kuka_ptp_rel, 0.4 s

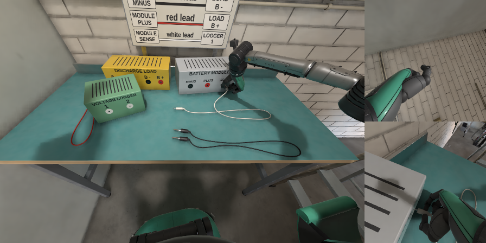R joints 103 53 -99 81 -112 81 -46, 635 -359 37, 35 29 -89, -6 -94 -33, 0, tips 17 35 106, 21 56 108, 6 45 63, -10 43 56, -22 42 51. L joints 113 22 -9 118 30 -96 133, 331 164 746, 50 -70 51, -80 -60 -3, 0, tips 53 -88 73, 17 -80 125, 4 -87 125, -13 -88 121, -28 -92 108. Torso joints 206. Base. Head -12 40. Camera 155 -18 400, 63 -16 -76, -20 -98 3

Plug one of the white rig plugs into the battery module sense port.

R: PTP_REL {A1 -0.04, A2 -0.49, A3 0.08, A4 -0.70, A5 0.09, A6 0.18, A7 0.29}
R: GRIP(0.0)
R: SET_thumb({thumb_x 0.9, thumb_y 2.4, thumb_z -2.1})
R: SET_index({index_x 0.8, index_y -2.3, index_z -2.4})
